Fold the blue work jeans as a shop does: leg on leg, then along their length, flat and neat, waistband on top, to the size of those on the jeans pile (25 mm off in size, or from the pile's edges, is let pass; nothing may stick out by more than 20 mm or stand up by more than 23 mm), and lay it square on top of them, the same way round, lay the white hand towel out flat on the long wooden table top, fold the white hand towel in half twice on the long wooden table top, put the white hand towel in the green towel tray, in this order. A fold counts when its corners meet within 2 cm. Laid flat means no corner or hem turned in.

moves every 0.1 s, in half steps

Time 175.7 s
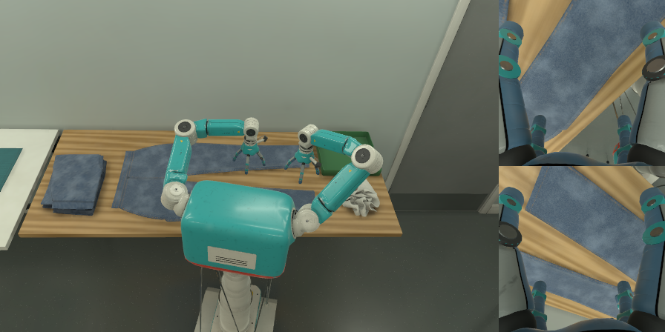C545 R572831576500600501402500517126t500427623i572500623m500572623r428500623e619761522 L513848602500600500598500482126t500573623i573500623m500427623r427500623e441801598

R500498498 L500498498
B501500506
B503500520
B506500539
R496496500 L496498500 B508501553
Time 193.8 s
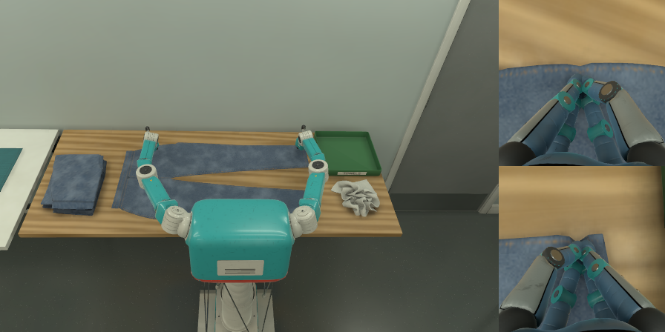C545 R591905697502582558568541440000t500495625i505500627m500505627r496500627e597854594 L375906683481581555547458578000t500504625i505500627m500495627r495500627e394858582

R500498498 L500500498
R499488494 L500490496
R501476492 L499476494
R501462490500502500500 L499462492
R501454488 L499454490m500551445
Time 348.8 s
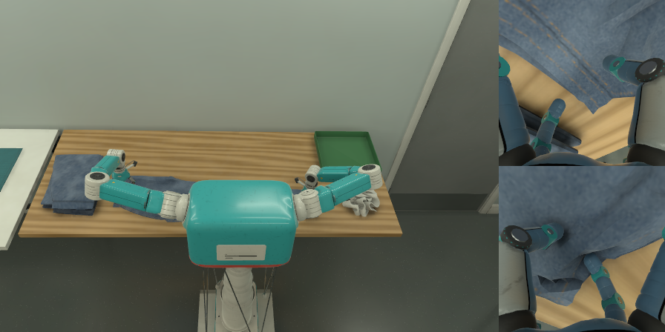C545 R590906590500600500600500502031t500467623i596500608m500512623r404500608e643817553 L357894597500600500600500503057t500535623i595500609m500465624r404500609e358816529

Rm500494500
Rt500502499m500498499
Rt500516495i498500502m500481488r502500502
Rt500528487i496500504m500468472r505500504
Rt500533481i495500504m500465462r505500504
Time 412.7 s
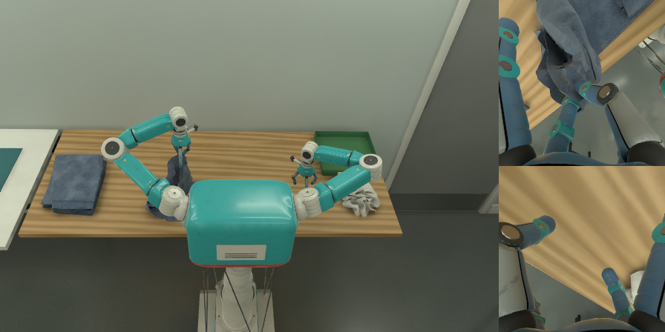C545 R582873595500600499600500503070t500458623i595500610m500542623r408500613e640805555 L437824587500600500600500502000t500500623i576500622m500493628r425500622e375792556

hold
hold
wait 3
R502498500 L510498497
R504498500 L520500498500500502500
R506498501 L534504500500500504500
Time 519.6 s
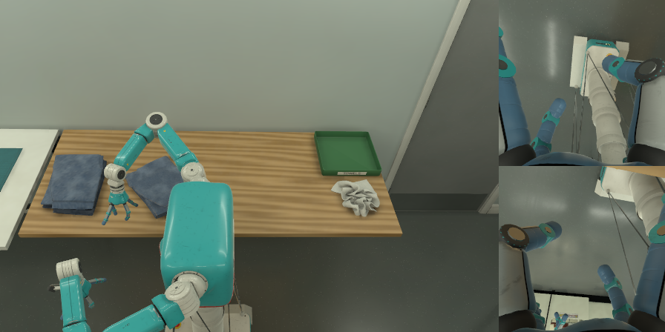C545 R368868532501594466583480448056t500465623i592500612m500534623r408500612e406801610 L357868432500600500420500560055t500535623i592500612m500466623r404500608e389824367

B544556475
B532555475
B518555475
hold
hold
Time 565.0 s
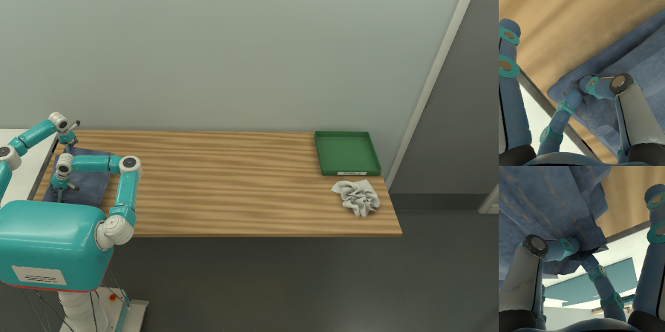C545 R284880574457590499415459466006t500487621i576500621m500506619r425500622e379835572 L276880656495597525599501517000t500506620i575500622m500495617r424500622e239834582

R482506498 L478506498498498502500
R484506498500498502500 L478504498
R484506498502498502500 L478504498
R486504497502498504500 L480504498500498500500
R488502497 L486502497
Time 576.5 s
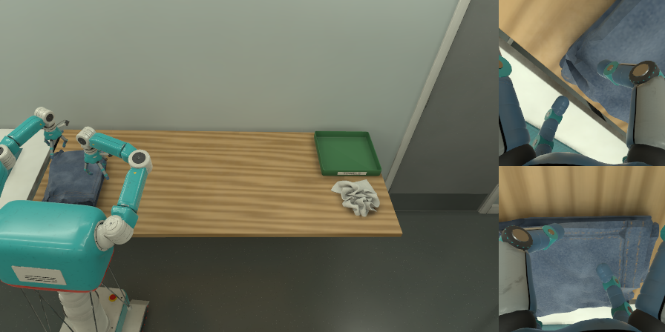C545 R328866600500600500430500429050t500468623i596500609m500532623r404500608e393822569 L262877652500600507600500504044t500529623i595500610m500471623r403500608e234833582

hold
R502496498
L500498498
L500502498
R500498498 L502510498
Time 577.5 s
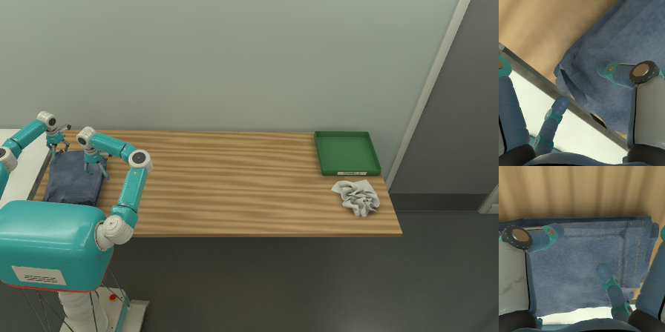C545 R328866600500600500430500429050t500468623i596500609m500532623r404500608e393822569 L262885652500600505600500504044t500529623i595500610m500471623r403500608e235836582

L502524500498498500500
L502520498
L500514498498500500500
L500508498
hold
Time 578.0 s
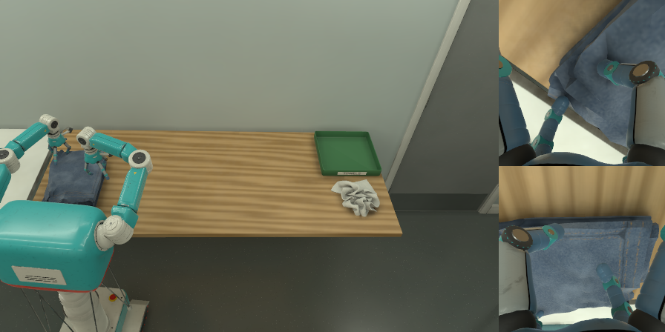C545 R328866600500600500430500429050t500468623i596500609m500532623r404500608e393822569 L263890652500600503600500504044t500529623i595500610m500471623r403500608e236839583

L500500498
hold
hold
Lt500501501
L500496498
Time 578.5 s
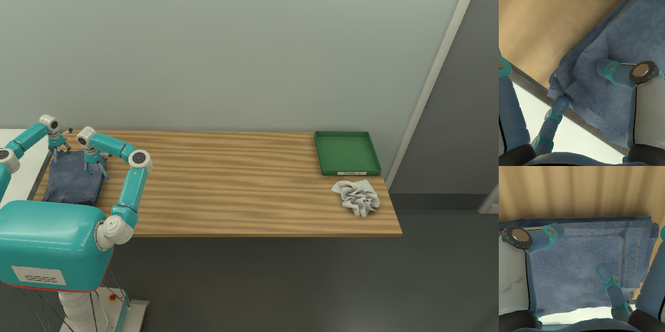C545 R328866600500600500430500429050t500468623i596500609m500532623r404500608e393822569 L263890652500600503600500504045t500529623i595500610m500471623r403500608e236839583

L500498498
L500500498
L500502498
L500502500
L500502500
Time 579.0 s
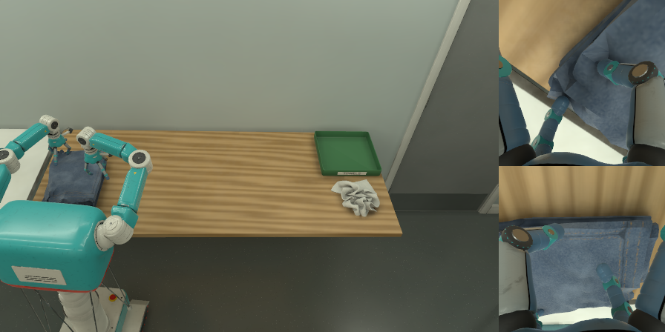C545 R328866600500600500430500429050t500468623i596500609m500532623r404500608e393822569 L263891652500600503600500504045t500529624i595500610m500471623r403500608e236840583

Lt500500499
L500502498
hold
Lt500501500
hold
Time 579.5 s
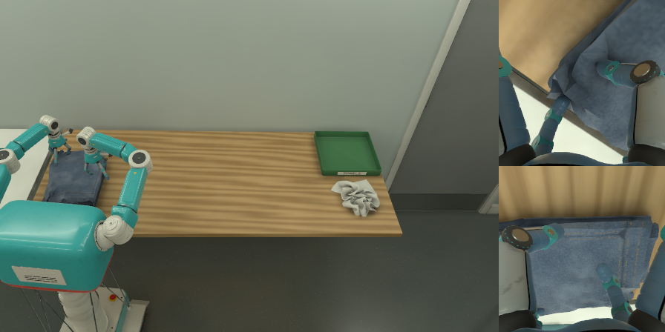C545 R328866600500600500430500429050t500468623i596500609m500532623r404500608e393822569 L263891652500600503600500504044t500529623i595500610m500471623r403500608e236840583

L498502498
Lt500501501
hold
hold
hold
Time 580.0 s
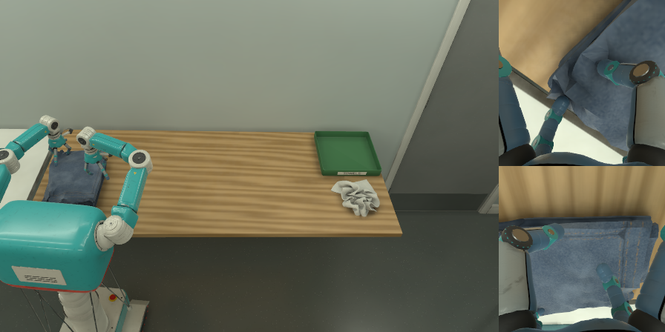C545 R328866600500600500430500429050t500468623i596500609m500532623r404500608e393822569 L263891652500600503600500504045t500529623i595500610m500471623r403500608e236840583

Lt500503501m500497500
Lt500504501m500496500
L498502498t500507500m500493499
L496504498t500507500m500493500
Lt500508500m500493500
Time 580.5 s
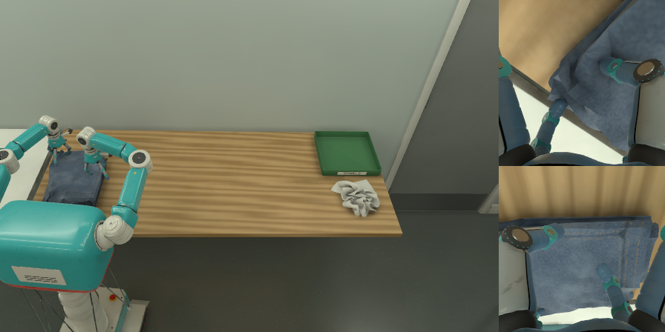C545 R328866600500600500430500429050t500468623i596500609m500532623r404500608e393822569 L262892652500600503600500504053t500533623i595500610m500466622r403500608e236840583

L498502498t500509500m500493500
L498502498t500511500m500491500
L498502498t500511501m500492501
L498500498t500512501
L498502498t500511501m500499501
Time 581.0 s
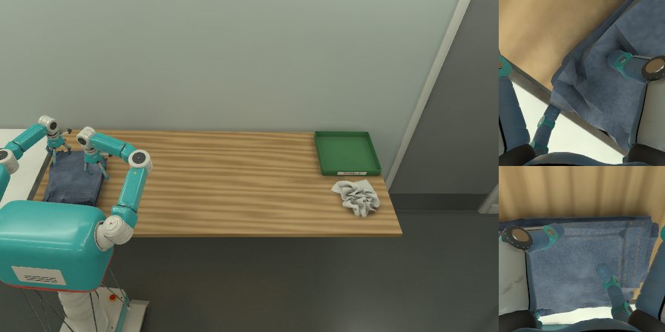C545 R328866600500600500430500429050t500468623i596500609m500532623r404500608e393822569 L261892652500600504600500504071t500541623i595500610m500456623r403500608e235840582

Lt500512500m500499500
L500502498t500511500
hold
L502502498t500507500
Lt500505501
Lt500504501
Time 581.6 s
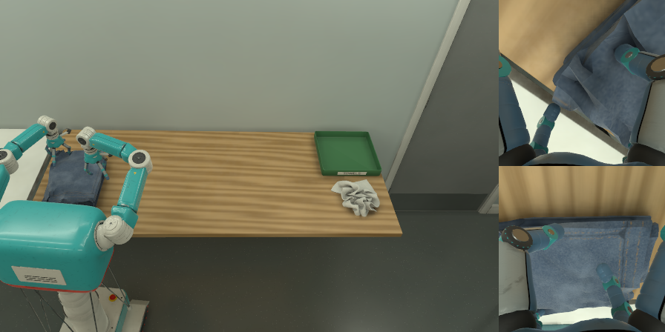C545 R328866600500600500430500429050t500468623i596500609m500532623r404500608e393822569 L260892652500600504600500504080t500549623i595500610m500455623r403500608e234840582

Lt500503501
Lt500503500
Lt500502500
L500494498500500500500
L500484498t500502500
L502472496t500501500
L501460494500496502500
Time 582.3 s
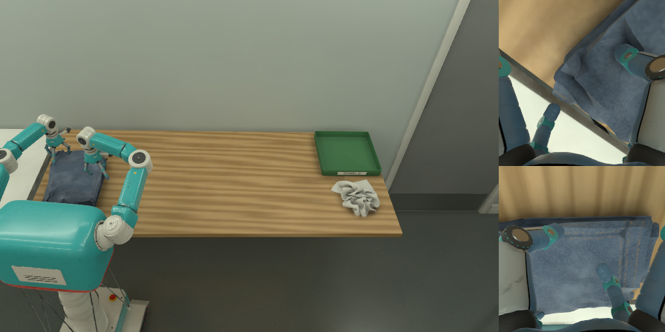C545 R328866600500600500430500429050t500468623i596500609m500532623r404500608e393822569 L260890652501600503600499504079t500549623i595500610m500455623r403500608e234839582

L495454494500488502500t500497500
L493458493500476500500
L493464493500468498500t500497500
L493468493500464498500
L491472493502462500500
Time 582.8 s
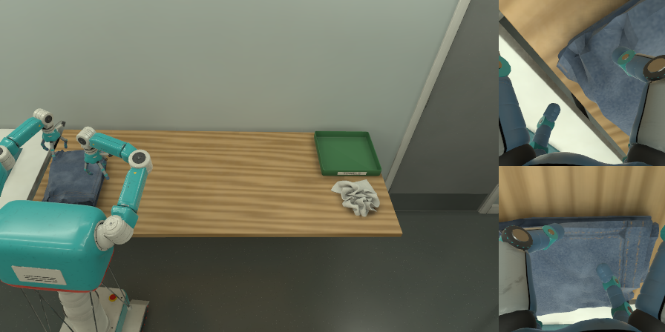C545 R328866600500600500430500429050t500468623i596500609m500532623r404500608e393822569 L259879651500600503596499527076t500545623i595500609m500455623r403500608e232834582

L489478491502464500500
L489482491502464498500
L491484493500464498500
L493488493500468498500
L493492493502472500500
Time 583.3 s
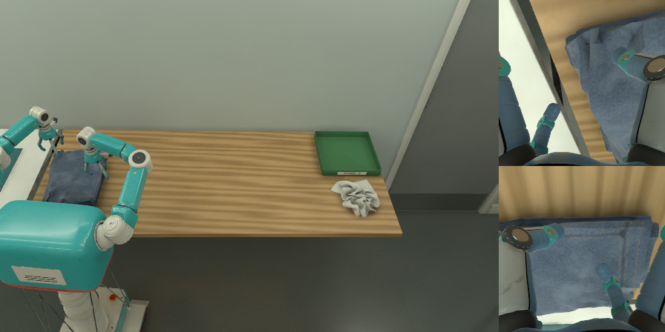C545 R328866600500600500430500429050t500468623i596500609m500532623r404500608e393822569 L257875649500600504582498557076t500545623i595500609m500455623r403500608e228832581

L493496495502478500500
L496496496500484500500
L498496496500490500500
hold
hold
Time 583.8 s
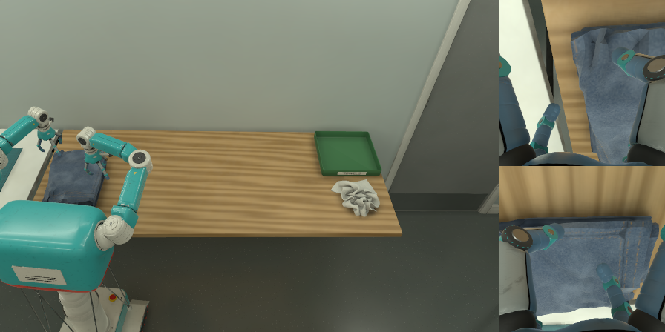C545 R328866600500600500430500429050t500468623i596500609m500532623r404500608e393822569 L255875648499600505574497567076t500545623i595500609m500455623r403500608e226832580

hold
L500498496t500499500i501500499m500501500
L499496488500498500500t500491500m500509500
L500496478500494500500t500488500m500512500
L502494460500488498500t500491500m500508500
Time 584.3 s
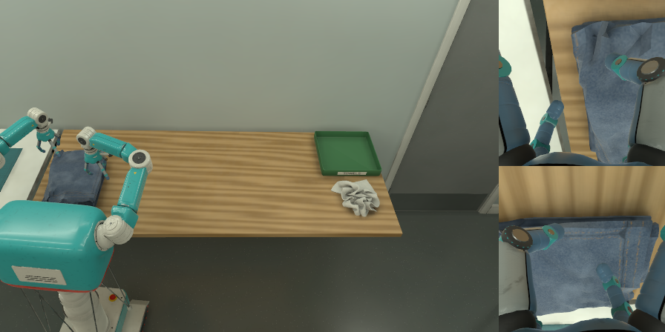C545 R328866600500600500430500429050t500468623i596500609m500532623r404500608e393822569 L255875645499600505572497569059t500536623i595500610m500463623r403500608e223832579

L502494443498484498500t500491498i500500499m500514497r502500502
L501492430498480500500t500497500i502500498m500503500r501500500
L502492419498478500500t500490497i501500499m500513496r502500502
L501492413498476498500t500501501m500498501r499500499
L501492411498476498500t500502501i503500497r499500499
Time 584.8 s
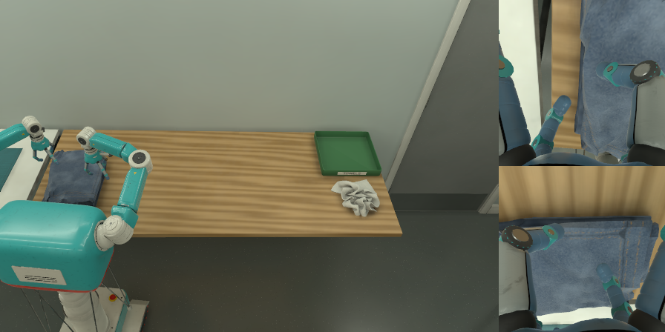C545 R328866600500600500430500429050t500468623i596500609m500532623r404500608e393822569 L256874625499600504557497582043t500529622i593500611m500473622r404500609e207831573

L503492411498476498500
L503492413498476498500r498500499
L503494413496476500500r498500498
L503494413496476500500
L503492417498476498500
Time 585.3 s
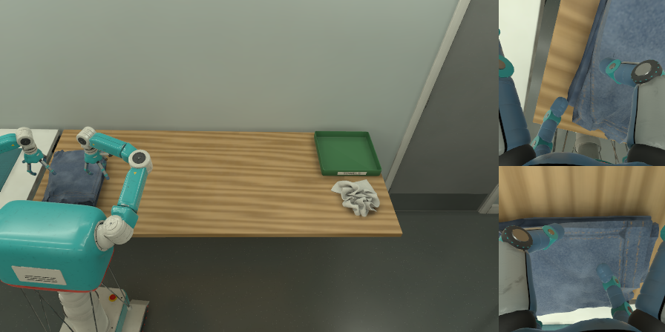C545 R328866600500600500430500429050t500468623i596500609m500532623r404500608e393822569 L256873601499600502537499593049t500531623i593500611m500469623r404500609e196829565

L502492421498478498500
L501494434498482498500
L500494446498486500500
L500496462498490500500
L501496474498492500500
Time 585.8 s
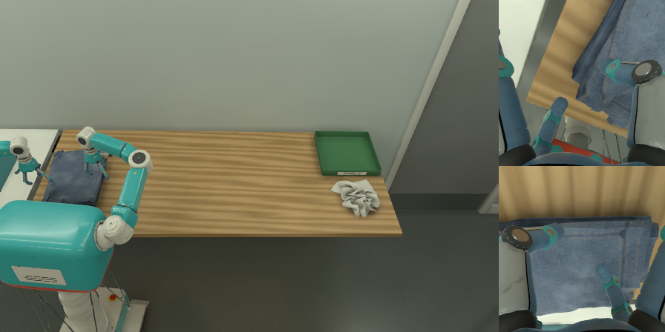C545 R328866600500600500430500429050t500468623i596500609m500532623r404500608e393822569 L256872587500600500523500597049t500531623i593500611m500469623r404500608e190827559

L501496488
hold
hold
hold
L502498496500498498500
L505498491t500494498i502500498m500509498r501500501
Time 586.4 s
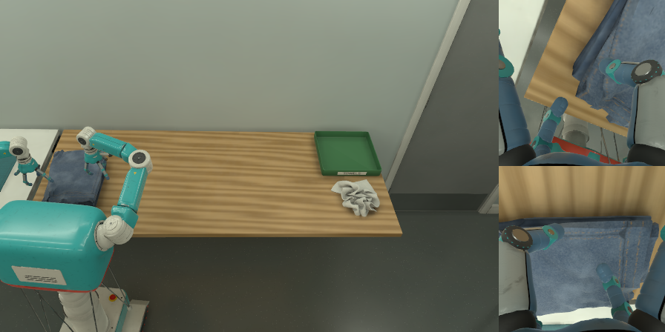C545 R328866600500600500430500429050t500468623i596500609m500532623r404500608e393822569 L256872586500600500521500598049t500531623i593500611m500469623r404500608e190826559

L507500487500494496500t500497500i503500497m500503500r499500500
L510500485501492494500t500496500m500504500
L512506481501488494500t500497501m500503501
L514510480499488494500t500496500
L516514480499486492500t500496500m500504500
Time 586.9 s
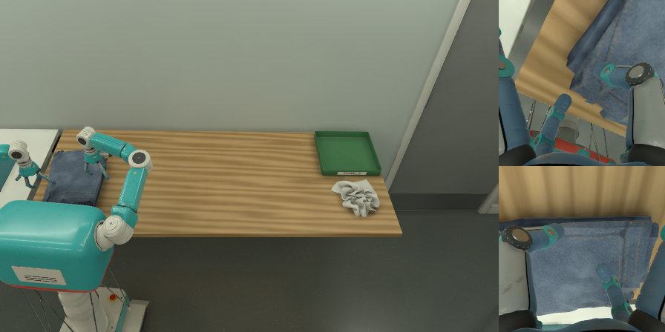C545 R328866600500600500430500429050t500468623i596500609m500532623r404500608e393822569 L259874582505600500513499599037t500525623i593500612m500475623r405500609e189827558

L516516482499486492500t500495500m500505500r499500499
L514520484499486492500t500496500m500505500
L515522486499486492500t500496500m500505500
L515524486499486492500m500504499
L515524488499488492500t500489495i502500499m500516492r501500500e500506500
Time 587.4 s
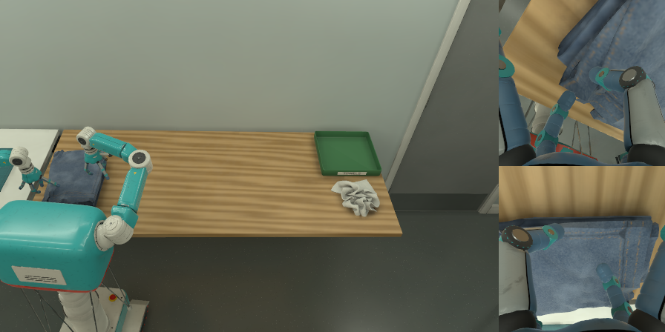C545 R328866600500600500430500429050t500468623i596500609m500532623r404500608e393822569 L264880578512599500500500600024t500519623i593500612m500481623r405500610e188830558

L515526490502492496500t500498500i503500497m500502500r499500499
L515528492502496498500t500494497i502500498m500509496r499500499
L514528495t500503503i503500498m500494504r497500497
L510524497t500496499i499500500m500506498r498500498
L506518497t500503502i501500499m500494503r497500497
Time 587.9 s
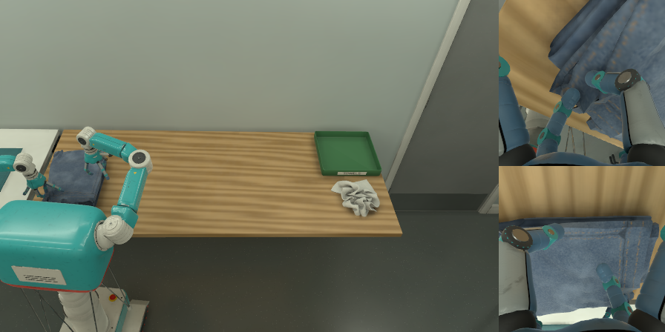C545 R328866600500600500430500429050t500468623i596500609m500532623r404500608e393822569 L267888577514599501496500600010t500513622i594500610m500489621r407500612e189833560

L504512498t500503501i501500499
L502504498
hold
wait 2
L500498498
L500500498
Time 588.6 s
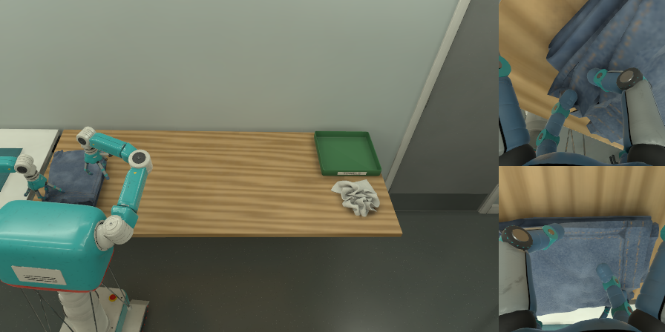C545 R328866600500600500430500429050t500468623i596500609m500532623r404500608e393822569 L268890576514599501496500600019t500517623i595500610m500484623r407500612e190834560

L500502498
L502502498
L502502498
L500502498
L500502498
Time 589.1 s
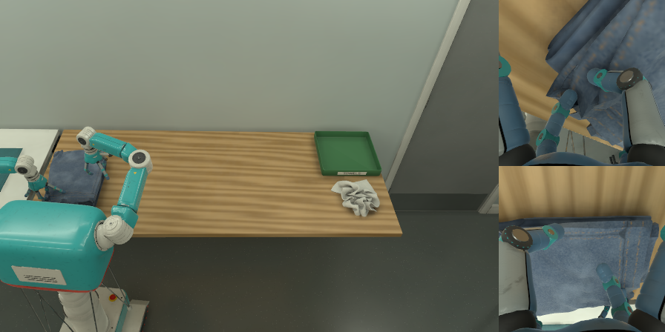C545 R328866600500600500430500429050t500468623i596500609m500532623r404500608e393822569 L268891576514599501496500600019t500517623i595500610m500484623r407500612e190835561

L500502498
hold
L500500498
L500500500
hold
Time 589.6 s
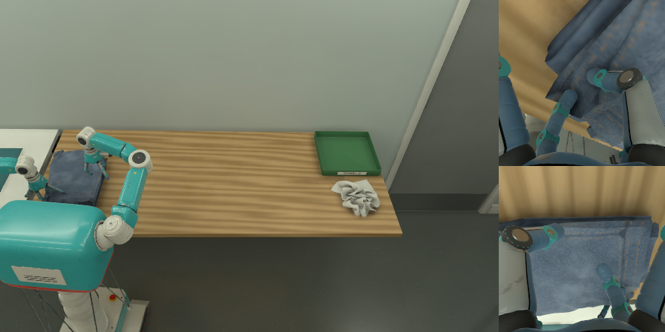C545 R328866600500600500430500429050t500468623i596500609m500532623r404500608e393822569 L268891577515599501496500600019t500517623i595500610m500484623r407500612e190835561

L502500498
hold
L500500498t500500501
hold
Lm500499501
Lt500501500
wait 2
L498500498
L496500498
L492500499m500499500
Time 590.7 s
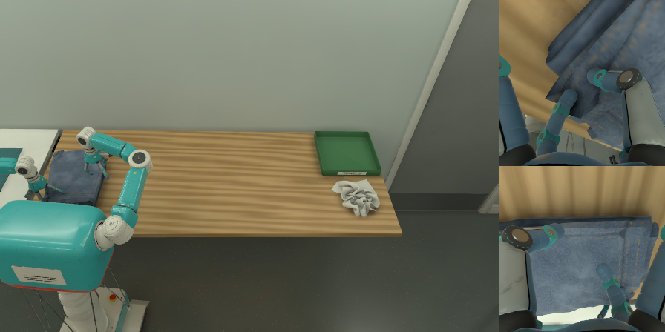C545 R328866600500600500430500429050t500468623i596500609m500532623r404500608e393822569 L268892576515599501496500600020t500517623i595500610m500483623r407500612e189835560

L490500499
L490500499
L492500501
L492500501
L490500499m500501500
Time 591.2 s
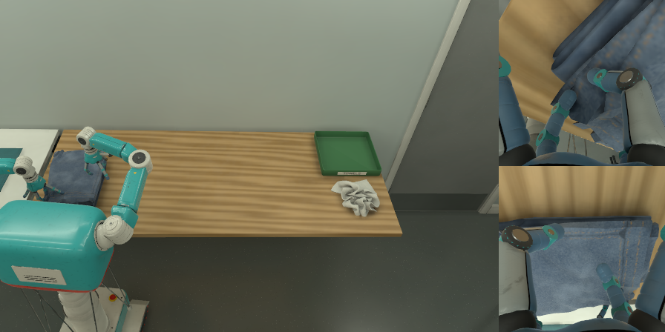C545 R328866600500600500430500429050t500468623i596500609m500532623r404500608e393822569 L265892577514599501496500600021t500517623i595500610m500483623r407500612e188835559

L490500499
L492502499
L492502499
L492502499
L492500499
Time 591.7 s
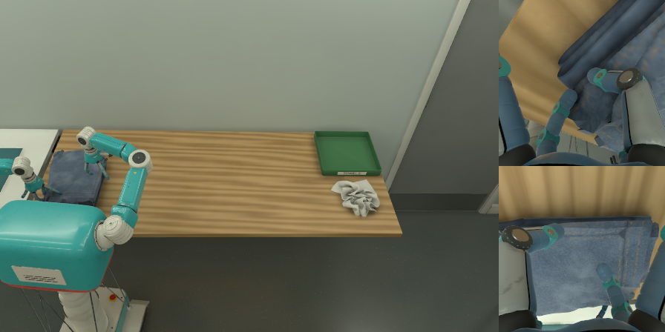C545 R328866600500600500430500429050t500468623i596500609m500532623r404500608e393822569 L263894577515599501496500600020t500517623i595500610m500483623r407500611e186836557

L492500499
L492502499
L490502499
L492502499m500499500
hold
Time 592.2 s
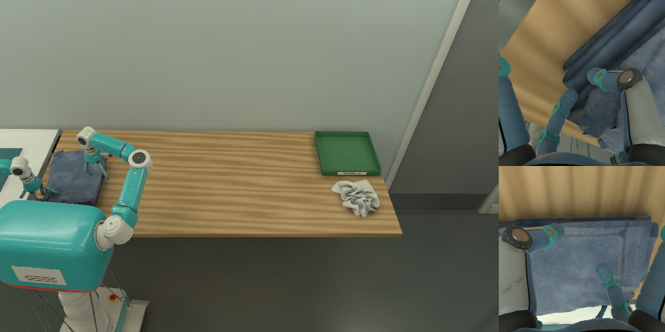C545 R328866600500600500430500429050t500468623i596500609m500532623r404500608e393822569 L261894577515599501496500600019t500517623i595500610m500484623r407500611e184836555

hold
L500496498t500499500i501500499m500499500
L498492498500500502500t500493497i500500499m500509496r498500498
L498484498500500504500t500487493i498500502m500518490r501500500
L498478498498500504500t500484490i495500504m500524485r503500502
L500474498498500504500t500505503i503500497m500493504r495500496
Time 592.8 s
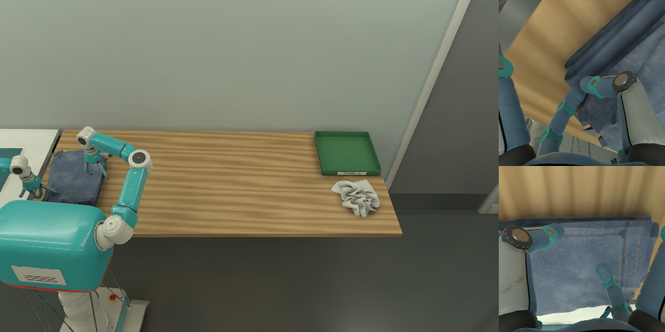C545 R328866600500600500430500429050t500468623i596500609m500532623r404500608e393822569 L260892577513599501496500600000t500506618i592500612m500497616r411500614e185834555

L500482498m500488507r496500497
hold
Lr497500497
L500498498m500498501r497500497
L500502498r497500497
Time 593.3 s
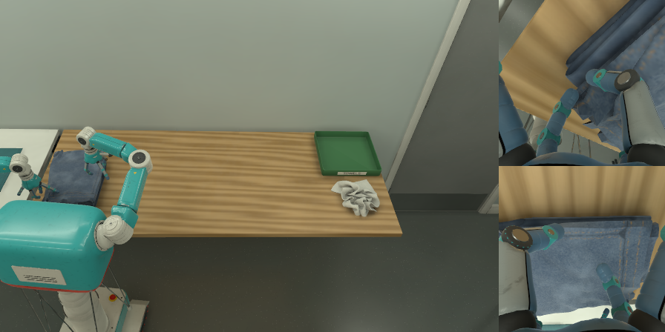C545 R328866600500600500430500429050t500468623i596500609m500532623r404500608e393822569 L260890577511599500496500600015t500515623i596500609m500486623r407500612e185833556

L498504498
L498506498
L498506498
L498506498
L498506498
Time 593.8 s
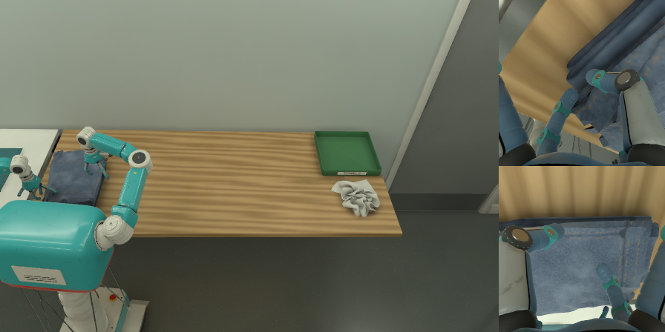C545 R328866600500600500430500429050t500468623i596500609m500532623r404500608e393822569 L260892577511599500496500600016t500515623i596500608m500485623r407500612e185834555

L498506498
L498506498
L498506498
L498506498
L498506498
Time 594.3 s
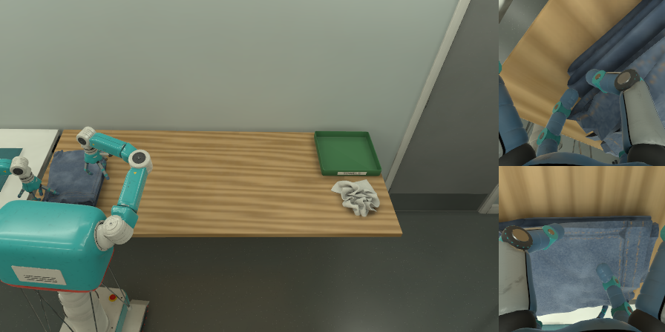C545 R328866600500600500430500429050t500468623i596500609m500532623r404500608e393822569 L259894577512599500496500600016t500515623i596500608m500485623r407500612e184835555

L498506498
L498506498
L496504498
L496504498
L496504496m500499501r496500496
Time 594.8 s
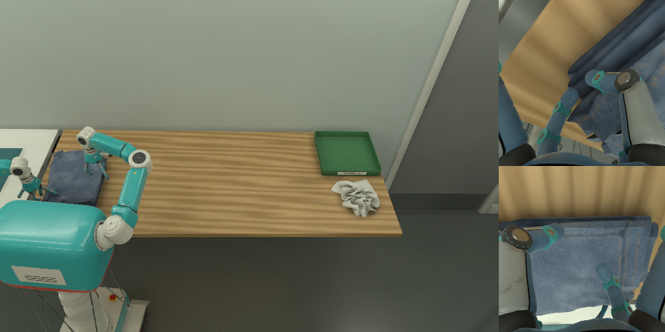C545 R328866600500600500430500429050t500468623i596500609m500532623r404500608e393822569 L259895577512599501496500600015t500514623i596500608m500486623r407500611e184836555

L494506497
Lt500501501
Lm500498501
L498506498
hold
Lm500497502
Lt500502502
Lt500503502
hold
Lm500496502
hold
Lt500504502
L500498498500500500500
